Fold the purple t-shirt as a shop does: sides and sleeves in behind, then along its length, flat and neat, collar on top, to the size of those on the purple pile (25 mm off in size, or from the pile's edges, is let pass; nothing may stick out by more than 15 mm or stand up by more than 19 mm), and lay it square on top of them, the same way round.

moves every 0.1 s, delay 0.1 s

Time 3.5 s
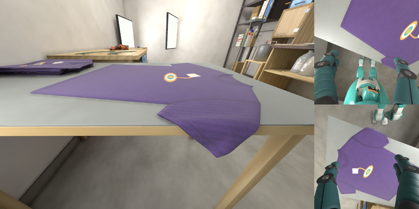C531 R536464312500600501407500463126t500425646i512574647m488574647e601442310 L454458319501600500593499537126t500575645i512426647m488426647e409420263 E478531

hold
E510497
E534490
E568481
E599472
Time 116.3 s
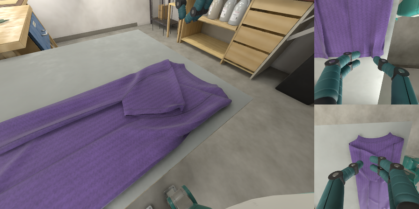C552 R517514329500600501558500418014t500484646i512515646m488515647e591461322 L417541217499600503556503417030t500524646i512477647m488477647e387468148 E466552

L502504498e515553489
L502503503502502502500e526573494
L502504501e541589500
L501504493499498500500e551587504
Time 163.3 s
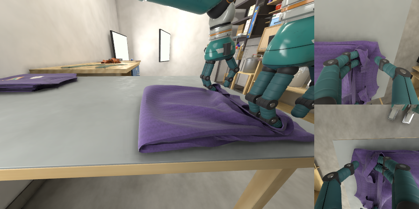C525 R558524292526597501403526495036t500473646i512526646m488526646e609442267 L556523344524597502597476505035t500527645i512474647m488474647e473461315 E515525

R510500500501500498500 L510500500500500497500
R510500500500500497500 L510500500
R510500501500500497500 L510500500500500498500
R510500501500500498500 L511500501500500497500
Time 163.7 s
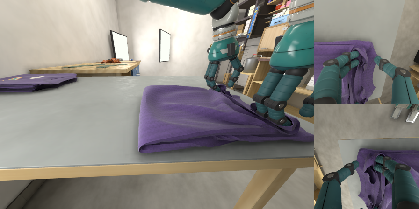C525 R562523292529596501404529495036t500473646i512526646m488526646e610442265 L559523344527596502596473505035t500527645i512474647m488474647e475462314 E515525

R511500500500500498500 L510500501500500497500
R510500500500500498500 L510500500500500498500
R510500500500500497500 L510500500501500498500
R509500500 L509500501501500498500
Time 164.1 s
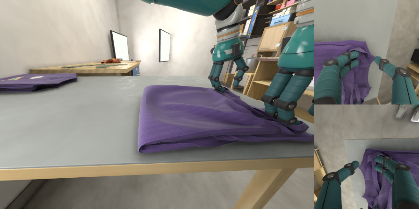C525 R567523292532595501405532496036t500473646i512526646m488526646e612442263 L564523344531595502595469505035t500527645i512474647m488474647e479463312 E515525

R508500501501500498500 L508500501500500498500
R506500501 L506500500
R503500500500500499500 L503500500500500499500
R501497500 L502496500
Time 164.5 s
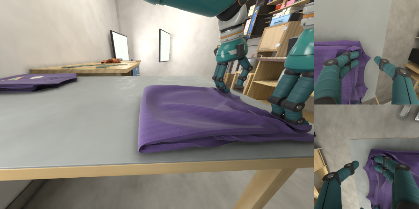C525 R570523293534594502406534496036t500473646i512526646m488526646e613442262 L567523344533594502594467505035t500527645i512474647m488474647e481464311 E515525

R501492500500500501500 L501492500500500500500
R501484500500500502500 L501484500500500502500
R501477500500500502500e503486490 L501478500500500503500
R499473500500500503500e502484489 L499473500500500503500
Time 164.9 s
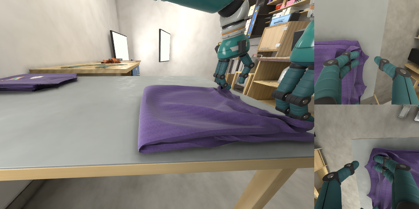C525 R570519293533594502406533496036t500473646i512526646m488526646e614438259 L568519344532595502595468505036t500527645i512474647m488474647e483460310 E515525

R496471500500500504500 L496471500500500504500
R490472500499500505500 L489472500500500505500
R484472500499500505500 L484471499500500505500
R478474500499500505500 L478474500499500505500
